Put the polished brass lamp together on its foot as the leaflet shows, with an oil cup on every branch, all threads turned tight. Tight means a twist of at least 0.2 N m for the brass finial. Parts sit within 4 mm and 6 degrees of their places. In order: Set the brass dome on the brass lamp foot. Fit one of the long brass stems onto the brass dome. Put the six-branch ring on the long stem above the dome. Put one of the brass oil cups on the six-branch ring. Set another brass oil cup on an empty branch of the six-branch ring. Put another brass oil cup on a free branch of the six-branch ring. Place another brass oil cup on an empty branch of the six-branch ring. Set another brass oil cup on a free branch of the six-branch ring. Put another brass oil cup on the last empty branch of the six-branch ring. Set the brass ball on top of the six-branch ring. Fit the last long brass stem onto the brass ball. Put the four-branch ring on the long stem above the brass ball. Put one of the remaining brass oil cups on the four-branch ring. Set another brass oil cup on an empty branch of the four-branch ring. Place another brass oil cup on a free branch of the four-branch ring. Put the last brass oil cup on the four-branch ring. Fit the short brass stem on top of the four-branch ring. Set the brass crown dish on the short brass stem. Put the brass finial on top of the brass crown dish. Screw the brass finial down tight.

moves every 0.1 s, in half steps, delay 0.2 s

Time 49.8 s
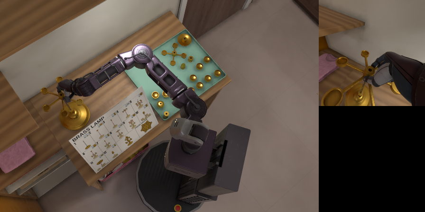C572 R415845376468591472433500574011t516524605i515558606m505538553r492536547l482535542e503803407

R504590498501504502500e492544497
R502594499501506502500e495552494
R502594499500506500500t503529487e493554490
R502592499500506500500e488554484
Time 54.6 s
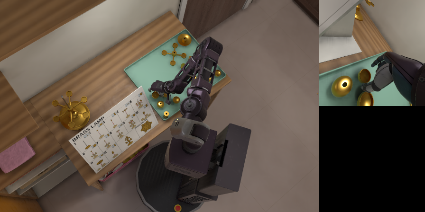C572 R523910407500600500408500540035t513506604i513572606m505537562r492534555l482533550e578816427

hold
hold
hold
R498500501
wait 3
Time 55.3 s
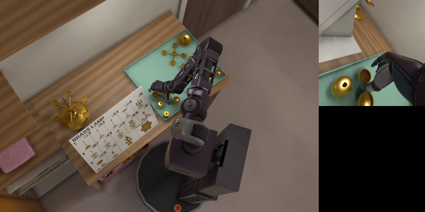C572 R522910407500600500408500540035t513506604i513572606m505537562r492534555l482533550e578816427

R499514498
R497526497t500505500i500496500
R497528497
R497522499t500505500
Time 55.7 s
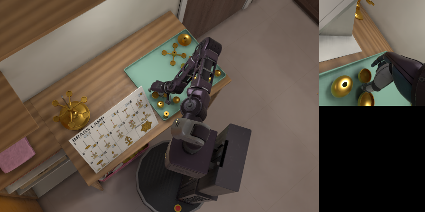C572 R522913407500600500408500540034t513507604i513571606m505537562r492534555l482533550e576817427

R499514498t500504500i500496500
Rt500504500i500495500
hold
Rt500504500i500494500
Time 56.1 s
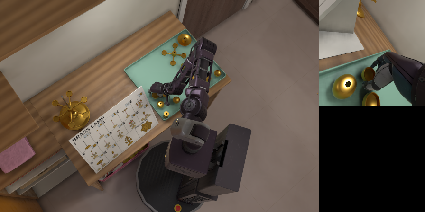C572 R522916407500600500408500540026t513512605i513566606m505537562r492534555l482533550e573819428

Rt500504500i500494500
Rt500502500i500497500
Rt500508499i501491498m500500499r500500499l500500499
Rt501515497i502485496m500500497r499500497l500500498
Rt501517496i502484495
R500486500t501519496i502483496m500500497l501500498
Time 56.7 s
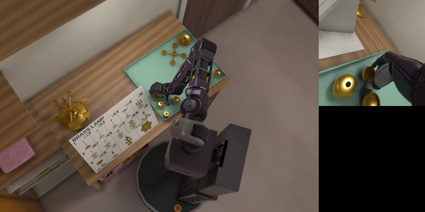C572 R522916407500600500408500540023t513514605i513562606m505537562r492534555l482533550e573819428

R500462500m500500497r500500498l501500498
R490436507r500500498
R474420521500498500500m500500497r500500498l500500498
R457418540
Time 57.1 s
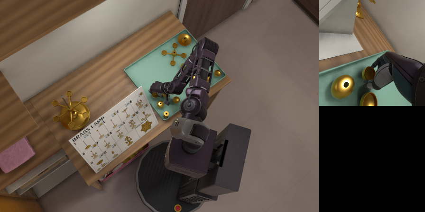C572 R522913407500600500408500540021t513515604i513561605m505537558r491534552l482533547e576817427

R441424554500498500500m500500498r500500498l500500498
R432428562500496500500t502518496m500500498r500501498
R429430561
R425432552500496500500
